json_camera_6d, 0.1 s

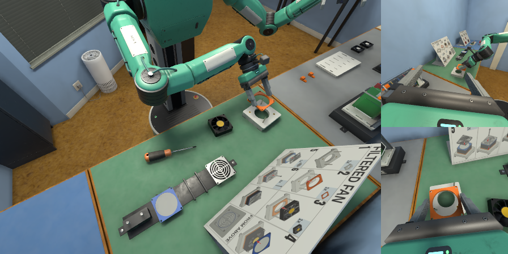R 288 -118 712, 45 85 27, -79 52 -32, 79. L 569 -461 657, -43 84 -33, -84 -24 48, 110. Base. Camera 630, -4 -56 -83
{"right": {"position": [0.288, -0.118, 0.712], "rotation": [0.413, 0.068, -0.908, -0.792, 0.519, -0.321], "gripper": 0.079}, "left": {"position": [0.569, -0.461, 0.657], "rotation": [-0.327, -0.484, -0.812, -0.844, -0.237, 0.482], "gripper": 0.110}, "base": [0.000, 0.000, 0.000]}

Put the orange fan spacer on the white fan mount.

{"right": {"position": [0.294, -0.110, 0.710], "rotation": [0.413, 0.068, -0.908, -0.792, 0.519, -0.321], "gripper": 0.075}, "left": {"position": [0.569, -0.461, 0.657], "rotation": [-0.329, -0.484, -0.811, -0.843, -0.237, 0.483], "gripper": 0.110}, "base": [0.000, 0.000, 0.000]}
